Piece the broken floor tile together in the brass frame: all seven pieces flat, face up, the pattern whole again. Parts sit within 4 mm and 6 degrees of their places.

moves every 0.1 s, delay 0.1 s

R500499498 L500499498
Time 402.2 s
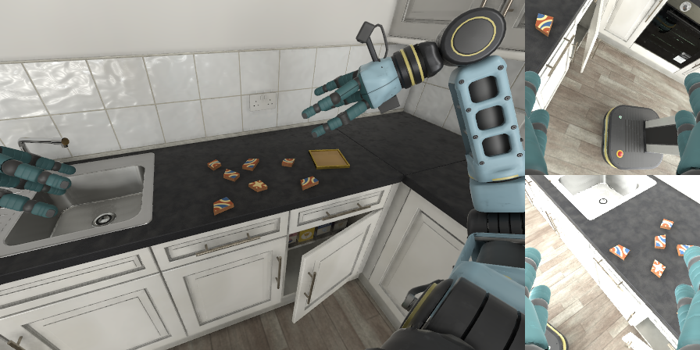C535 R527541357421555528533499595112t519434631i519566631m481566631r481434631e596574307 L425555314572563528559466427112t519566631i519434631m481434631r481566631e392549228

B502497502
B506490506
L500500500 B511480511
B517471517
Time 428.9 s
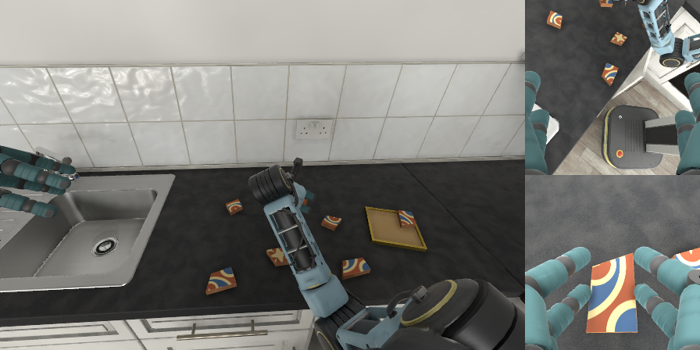C535 R529611377537570561585501447034t519475631i519525631m481527631r481473631e540621294 L427553317572563528559465427112t519566631i519434631m481434631r481566631e394548231

R568496484501492499500r500509498
R568498484500492499500m500491498
R567498484500492499500e535504471
R567499485500492499500e533501472
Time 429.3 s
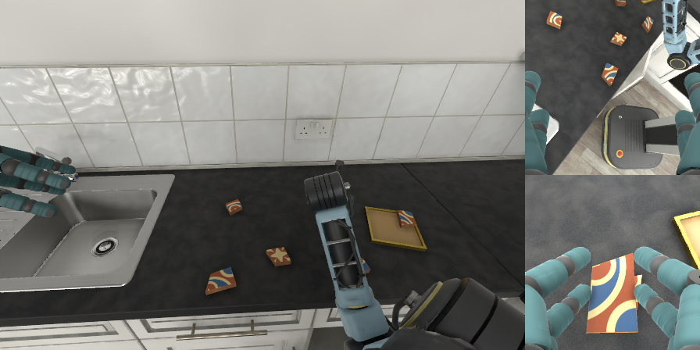C535 R552610372531569565590501456034t519475631i519525631m481527631r481473631e551624284 L426553317572563528559465427112t519566631i519434631m481434631r481566631e393548231

R568498488500492499500m500491497r500510497e530499475
R568498487500492499500m500490497e525498477
R567498483501492499500e522497477
R566501480501492499500r500510497e520497476
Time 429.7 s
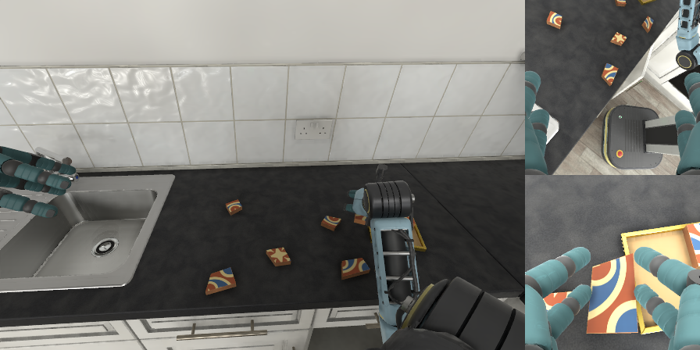C535 R574610368524569568594501466034t519475631i519525631m481527631r481473631e561624275 L426554317572563528559465427112t519566631i519434631m481434631r481566631e393548231

R565505479501492499500
R560509481500493499500m500489498r500511498
R551513485500494500500
R537513489500496500500
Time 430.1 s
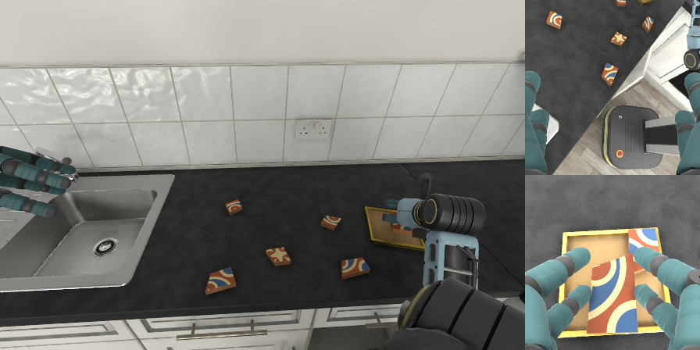C535 R596612362517569570597501475034t519475631i519525631m481527631r481473631e567623267 L426553317572563528559465427112t519566631i519434631m481434631r481566631e393548231

R522510493m500488497
R509506496r500512497
hold
R500500499
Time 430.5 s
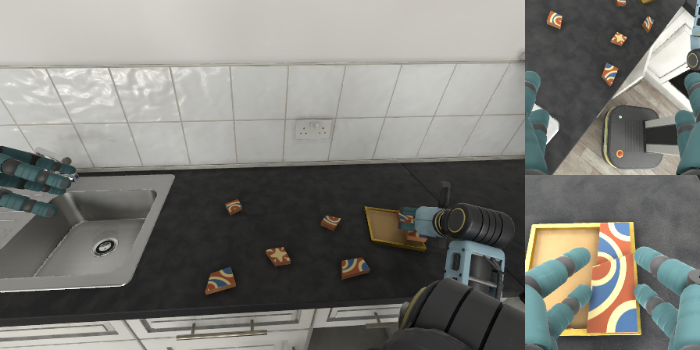C535 R603616360515569571598501478034t519475631i519525631m481527631r481474631e569623264 L426553317572563528559465427112t519566631i519434631m481434631r481566631e393548231

R500499499m500487497
hold
Rr500513497
hold
Rm500486497
hold
R499498499r500514497
hold
Rm500486496
hold
R500499498m500485496
Rr500515496
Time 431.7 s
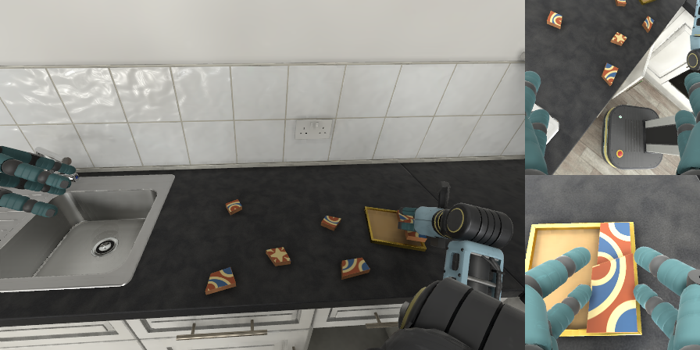C535 R603616360516569571597501478034t519475631i519525631m481526631r481473631e569623264 L426553317572563528559465427112t519566631i519434631m481434631r481566631e393548231

Rt500498500i500502500m500487496r500513496
hold
R500500498
R500502498m500488497
R500503498r500512497
R500504499
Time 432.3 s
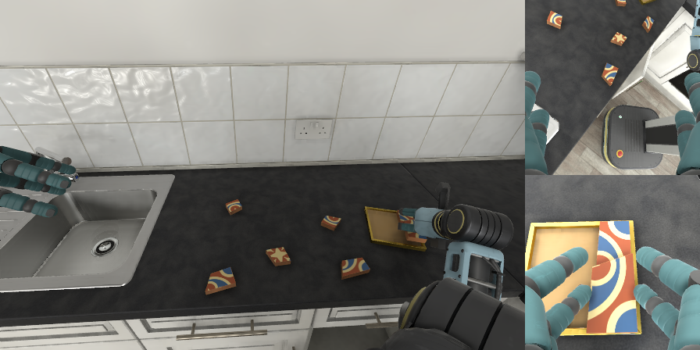C535 R603617359516569571597501478038t519473631i519527631m481526631r481473631e569623264 L426553317572563528559465427112t519566631i519434631m481434631r481566631e393548231

R500505499
R500505499
R500505500
R500505500500499499500m500489497r500511497
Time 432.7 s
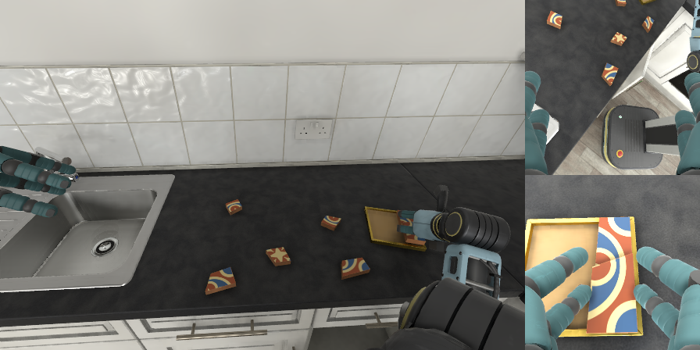C535 R603619359516569571598501478038t519473631i519527631m481526631r481473631e568623263 L426553317572563528559465427112t519566631i519434631m481434631r481566631e393548231

R500505500
R500504499
R501503497
hold
